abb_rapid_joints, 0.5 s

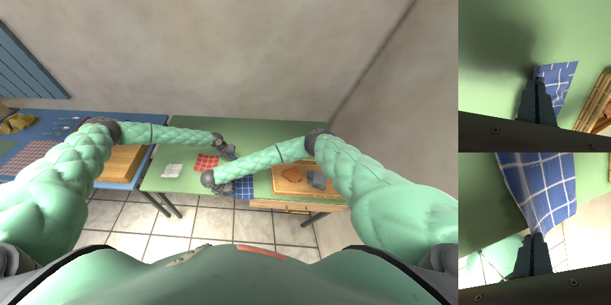R joints 62 17 -114 105 61 -102 104, 477 -16 835, -4 -54 -84, -5 -84 54, 2. L joints 68 28 -109 87 93 -34 47, 729 -31 836, -3 -53 -85, -5 -84 53, 2. Torso joints 916. Base. Head 0 52. Camera 142 2 1667, 61 0 -79, 0 -100 0
T_ROB_R: MoveAbsJ [62.5,16.6,-113.6,105.1,61.5,-101.5,103.8], vmax, fine, tool0;
T_ROB_R: g_MoveTo 2.1;
T_ROB_L: MoveAbsJ [68.2,27.8,-108.7,86.6,93.5,-33.8,47.2], vmax, fine, tool0;
T_ROB_L: g_MoveTo 2.1;
Set_torso [915.8];
Set_base [0.0,0.0,0.0];
Set_head [0.0,52.1];

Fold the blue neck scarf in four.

T_ROB_R: MoveAbsJ [61.9,12.2,-113.8,100.7,63.2,-103.2,104.1], vmax, fine, tool0;
T_ROB_R: g_MoveTo 0.0;
T_ROB_L: MoveAbsJ [65.8,30.8,-106.4,86.1,98.0,-33.3,39.5], vmax, fine, tool0;
T_ROB_L: g_MoveTo 0.2;
Set_torso [914.1];
Set_head [0.2,52.0];
